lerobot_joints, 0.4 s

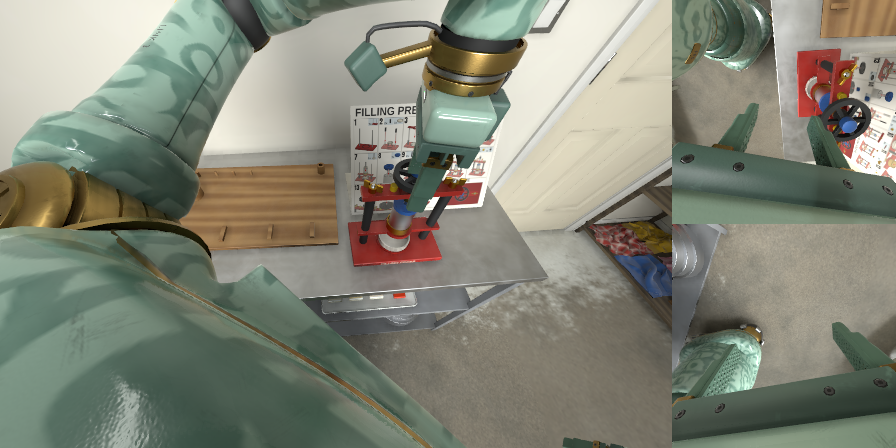R joints 21 68 -48 94 83 -72 43, 351 -449 722, 0 0 -100, 0 -100 0, 110. L joints 112 32 -77 119 157 -127 -106, 355 101 1150, -1 0 -100, 88 47 -1, 60. Torso joints 332. Base. Head 40 55. Camera 124 46 1357, 44 37 -82, 64 -77 0
{"right_j1.pos": 20.7, "right_j2.pos": 67.7, "right_j3.pos": -48.0, "right_j4.pos": 94.0, "right_j5.pos": 82.7, "right_j6.pos": -72.1, "right_j7.pos": 43.1, "right_grip.pos": 100, "left_j1.pos": 112.0, "left_j2.pos": 31.7, "left_j3.pos": -76.8, "left_j4.pos": 119.0, "left_j5.pos": 157.2, "left_j6.pos": -127.1, "left_j7.pos": -105.8, "left_grip.pos": 54, "t1.pos": 331.8, "forward.pos": 0.0, "left.pos": 0.0, "turn_left.pos": 0.0, "pan.pos": 39.8, "tilt.pos": 54.7}

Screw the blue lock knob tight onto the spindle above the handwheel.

{"done": true}
